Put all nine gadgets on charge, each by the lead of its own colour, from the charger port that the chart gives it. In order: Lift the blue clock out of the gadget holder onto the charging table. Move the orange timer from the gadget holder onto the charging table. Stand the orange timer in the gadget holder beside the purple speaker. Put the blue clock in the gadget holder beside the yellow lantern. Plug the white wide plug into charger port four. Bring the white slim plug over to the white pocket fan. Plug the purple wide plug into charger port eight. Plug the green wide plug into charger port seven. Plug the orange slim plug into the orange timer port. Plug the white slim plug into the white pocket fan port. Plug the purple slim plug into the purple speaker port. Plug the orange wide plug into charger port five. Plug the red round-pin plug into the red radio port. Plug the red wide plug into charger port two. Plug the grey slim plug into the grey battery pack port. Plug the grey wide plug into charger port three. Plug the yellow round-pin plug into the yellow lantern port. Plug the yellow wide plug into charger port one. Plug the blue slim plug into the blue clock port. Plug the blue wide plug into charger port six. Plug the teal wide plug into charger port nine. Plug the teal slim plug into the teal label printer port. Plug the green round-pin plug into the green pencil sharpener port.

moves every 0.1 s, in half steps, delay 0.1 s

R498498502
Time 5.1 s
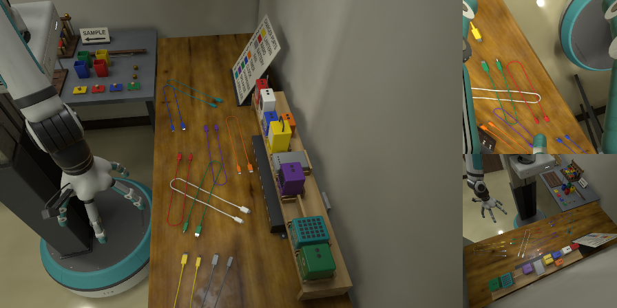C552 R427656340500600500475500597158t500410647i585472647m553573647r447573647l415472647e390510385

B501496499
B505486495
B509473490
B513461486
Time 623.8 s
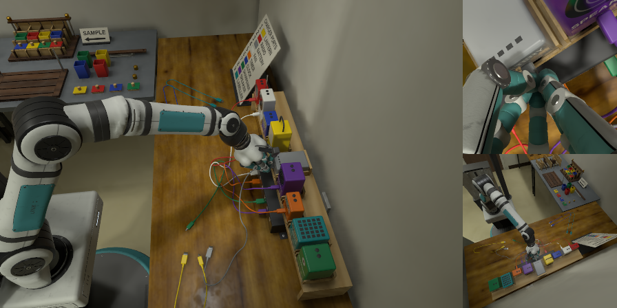C552 R529697398552585505416553489002t500490641i509498651m504507651r493506650l487497652e417602347

hold
Rr519477482l534509480
hold
Rr520477482l534509480
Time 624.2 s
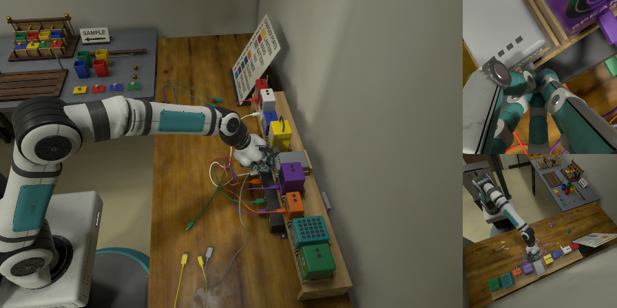C552 R529697398552585506416552489001t500491641i510498652m505507651r493506650l488497652e417602347

R510498498
R504498498
R500500498r519477482
R498500498l533510480
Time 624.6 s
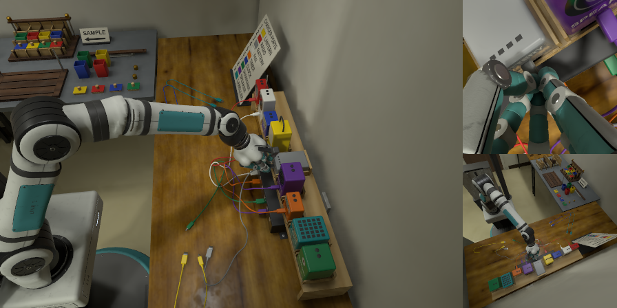C552 R529697398553585506416553489000t500491641i511496652m506505651r494505650l489496652e417602346

R498500496
R498500496
R498500496
hold
hold
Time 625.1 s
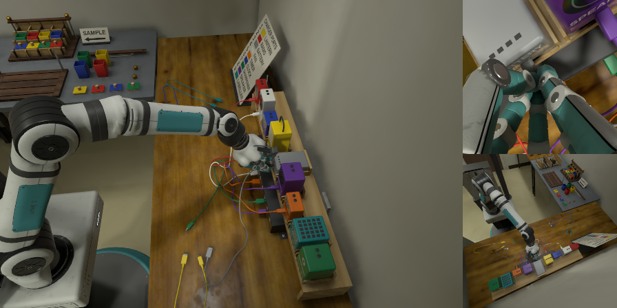C552 R529697398553585506416553489000t500490642i511494652m506504650r494504650l489495652e416601346

R500500498
R502500498r518479483l533512480
Rt500502499i475510485m486484487r513486488l525509485
Rt500497503i494504495m496498495r502500496l508504493
Rt500493505i506500496m504510498r494511499l494499496
Rt500492506i505500494m505510496r495510497l491498497
Rt500490506i506498493m505510495r495509496l494498493
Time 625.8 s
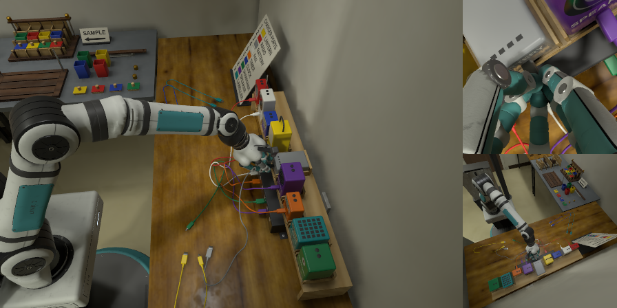C552 R529697398553584506416554490007t500488643i513496650m507509649r492509649l486496650e416602346

Rt500493504i504499497m504507496r497506497l497499496
Ri502499500m501502500r498503499l500500499
R498500498500500498500t500496501r500501501
R498500496500500488500i500500501r501499501
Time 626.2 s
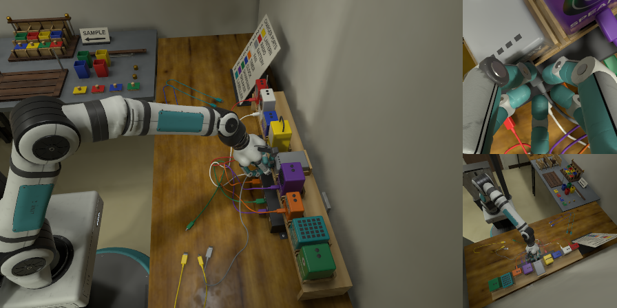C552 R529697398553584506416554490023t500480648i517494646m511516645r488516645l482495646e416601346

R496498496503500476500t500496500i502499501m501500501r500500501l499499500
R492494498505500472500
R490492500505500474500t500502499i501500500m501501500
R490486500502498482500t500500498i504499500m502503500r498503500l496499500
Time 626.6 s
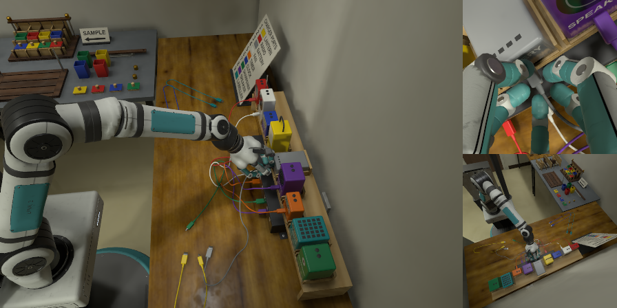C552 R528697398566575507426567491025t500477648i519494647m512515647r489516646l482494646e412599345

R490478498t500502499i501500500m500501500r499501500l499500500
R486468496t500498499i504499500m502503500r497503500l496499500
R482458496t500495500i505498500m503505500r496505500l494498500
R486466498i505498500
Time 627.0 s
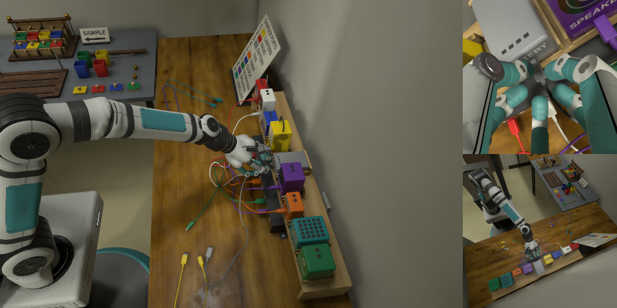C552 R526692398570571508430571491029t500477646i521493647m513518646r487518646l479493646e407597342

R494484498
hold
hold
R474498489498496498500t500499500i501500500m501501500
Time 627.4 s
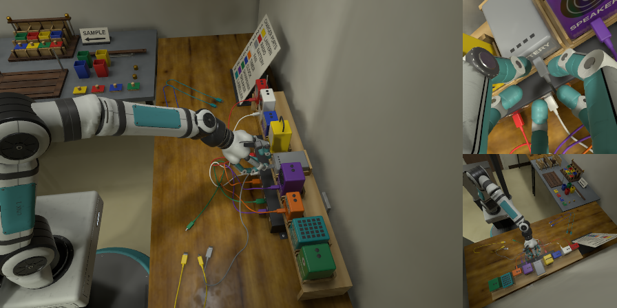C552 R525689398570571508430571491038t500473647i525492647m516522646r484522646l474492646e406596342

R447498479496490496500t500496500i504499500m503504500r498503500l496499500
R425496468494476490500t500493500i507498500m504506500r496506500l494498500
R417498456490464488500
R416504434486452490500r498503500
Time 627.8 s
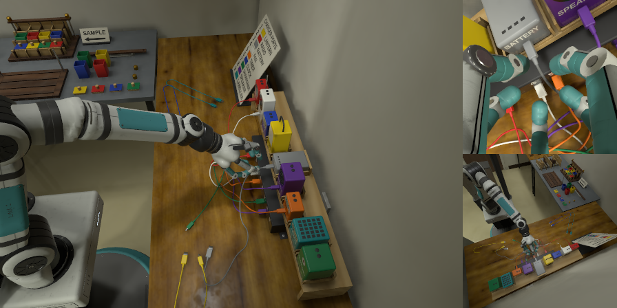C552 R511688392573567517438574475050t500467647i531490647m519527646r481526646l470490646e394591333

R422508420484448492500m501501500
R442508423486456494500
R464508433488466496500l499500500
R476510439490472494500
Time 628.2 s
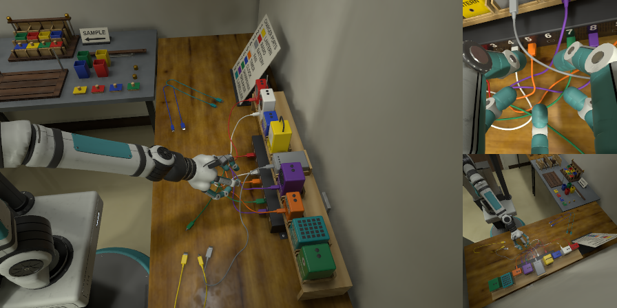C552 R498689378568565532453573451052t500466647i532490647m520528646r480527646l468490646e379589323

R478508439492472494500
R480506437490472498500
R480506437488472504500
R480506439484474508500
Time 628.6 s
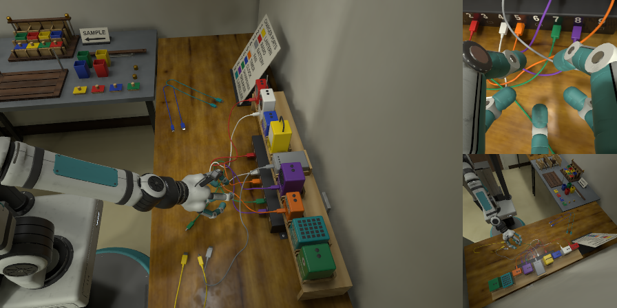C552 R493691364561567543468570436052t500466647i532490647m520527646r480527646l468490646e373589322

R481506442482474512500
R483506442478474517500
R484506440471474521500
R484504440465474523500
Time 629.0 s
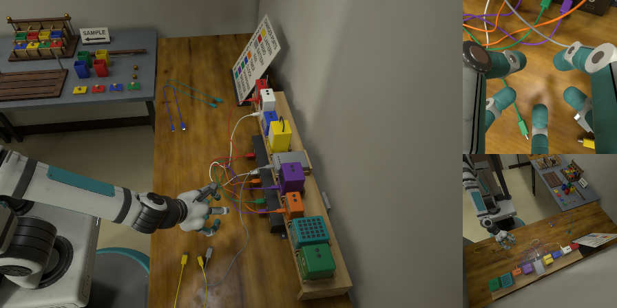C552 R488693351544580541476554419052t500466647i532490647m520527646r480527646l468490646e374589323

R484506438461474525500
R482510436455474529500
R482516434451476531500
R482528438449478533500
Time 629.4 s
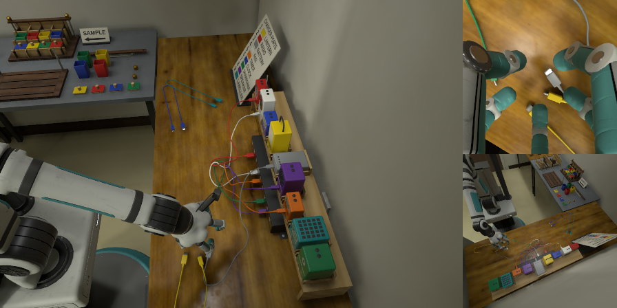C552 R483695338522595522484526405052t500466647i532490647m520527646r480527646l468490646e380589323

R481540448453482531500
R487544464467486523500
R491538480482492516500
R494520492492496508500
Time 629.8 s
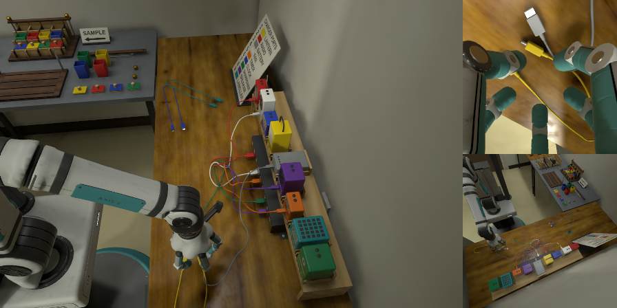C552 R479705326500600494495494400052t500466647i532490647m520527646r480527646l468490646e391590324

hold
hold
hold
hold
R506514514482494502500
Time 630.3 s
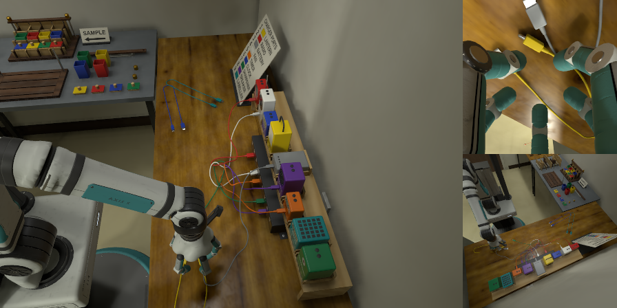C552 R479706326499600493496493400052t500466647i532490647m520527646r480527646l468490646e392590324

R511528530462486503500
R513532538456482503500
R511530534460484501500
R507528520474490499500
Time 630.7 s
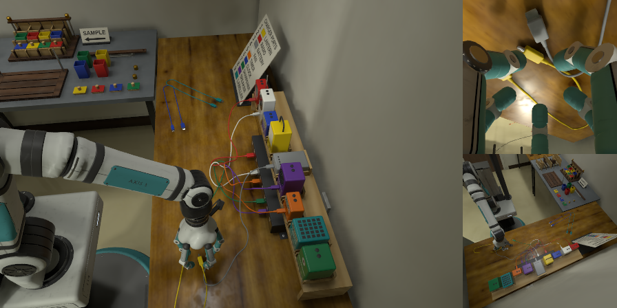C552 R481711332499595468506468406052t500466647i532490647m520527646r480527646l468490646e403593330

R500526504
R498520496500500500500
R498516498
R498510500
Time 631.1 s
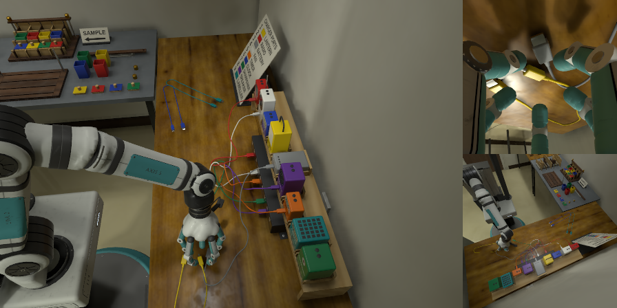C552 R482717333500592460508461408052t500466647i532490647m520527646r480527646l468490646e407595333

R498506498
R500500492
R504500488
R510500482
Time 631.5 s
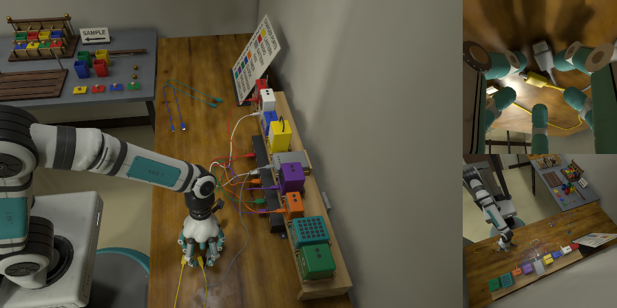C552 R482718333500592461508461408052t500466646i532490647m520527646r480527646l468490646e408595332

R519500478
R525500479
R528498481
R528498485
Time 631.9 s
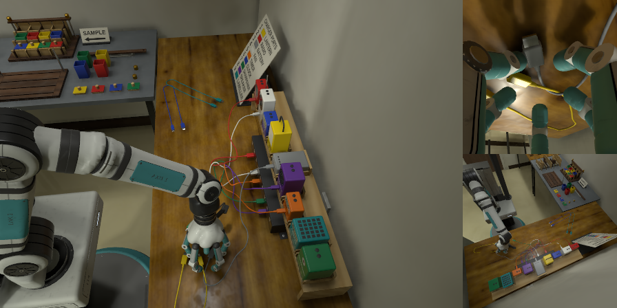C552 R486718329500592461508461408051t500467646i532490647m520527646r480527646l468490646e411596332

R528498489
R522500493
R514498494
R502488496
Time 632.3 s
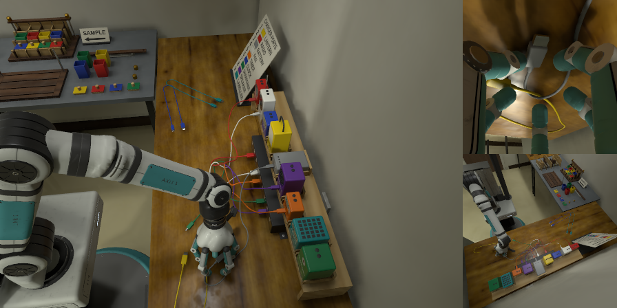C552 R492718327500592461508461408051t500467646i532490647m520527646r480527646l468490646e414598332

R494476500
R490462502
R488456500502498500500
R480464497512490502500
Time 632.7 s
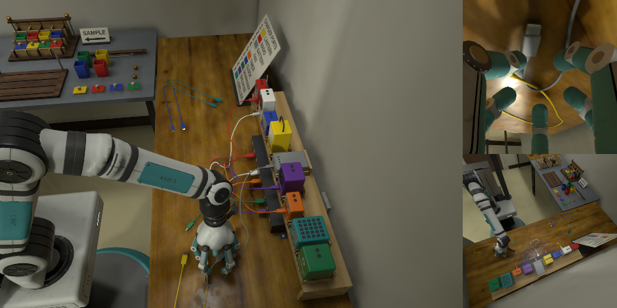C552 R491711327500592461509461408052t500466647i532490647m520527646r480527646l468490646e409595331

R474478497524482503500
R470486495530480503500
R468488495530480505500
R470486495528478505500
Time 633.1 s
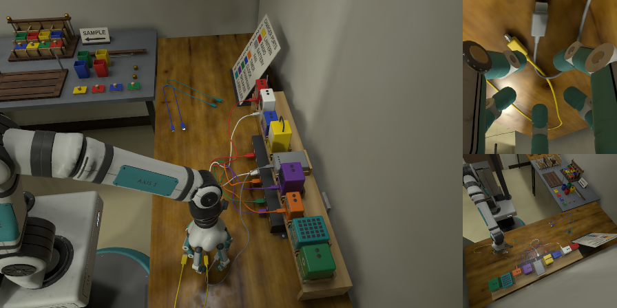C552 R486708327502597478521478405052t500466647i532490647m520527646r480527646l468490646e398592326

R472486495526480503500
R482492498518488500500
hold
hold
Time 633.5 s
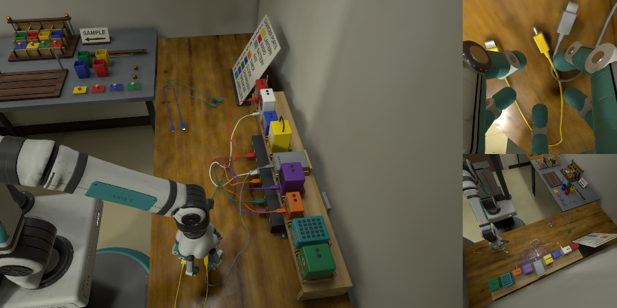C552 R481706327503600493533493406052t500466647i532490647m520527646r480527646l468490646e393590324

hold
R506506504488514496500
R514516510474526491500
R518520514470530489500
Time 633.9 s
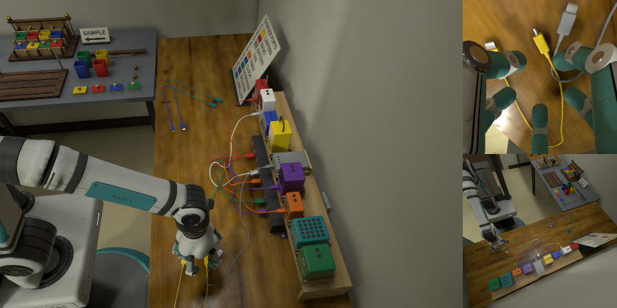C552 R482707328504599487526486404052t500466647i532490647m520527646r480527646l468490646e395591325

R518520512470532489500
R518520512470532489500
R516520512472530489500
R508522506484518494500
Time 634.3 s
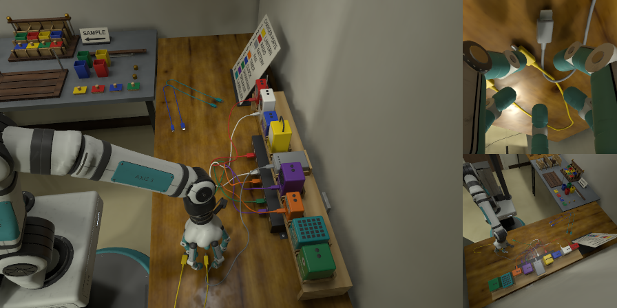C552 R487712330505593464501464407052t500466647i532490647m520527646r480527646l468490646e405594331

R502522502
R498520498
R498516498500500500500
R498510498
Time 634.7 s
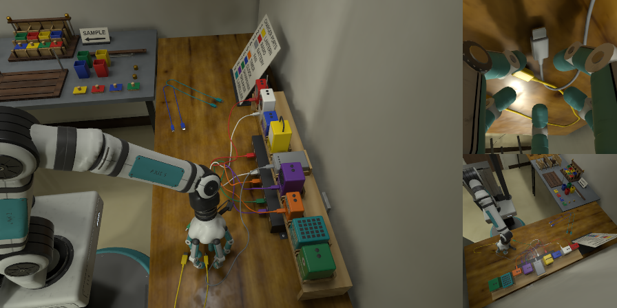C552 R487717331505591459496459409052t500466647i532490647m520527646r480527646l468490646e409595332

R498506498
R498502492
R496498486
R491498478
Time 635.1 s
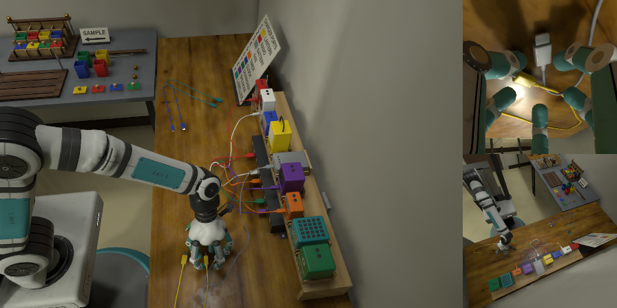C552 R487718330505591459496459409052t500466646i532490647m520527646r480527646l468490646e409595332

R487498472
R481498474
R474498481
R476498487
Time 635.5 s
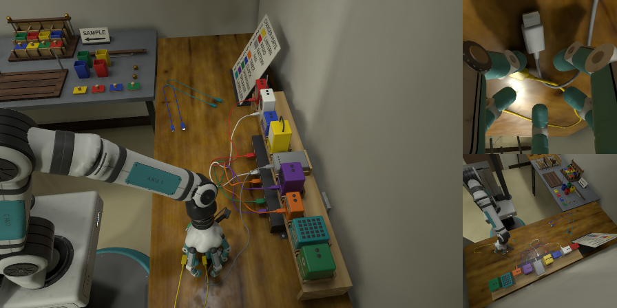C552 R484718325505591459496459409052t500466647i532490647m520527646r480527646l468490646e406594330

R484498492
R494488496
R502476500
R506462502
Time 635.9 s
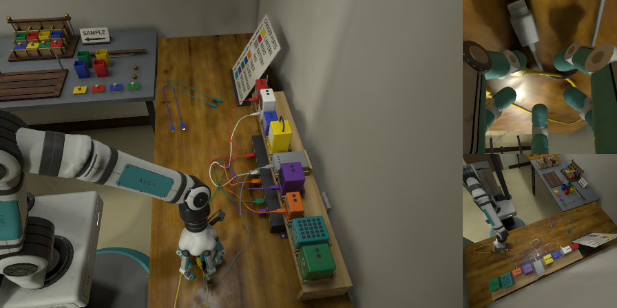C552 R482716324505591459496459409052t500466647i532490647m520527646r480527646l468490646e403593329

R508456502502502500500
R512466506510514498500
R516482508518528496500
R518490510522536497500
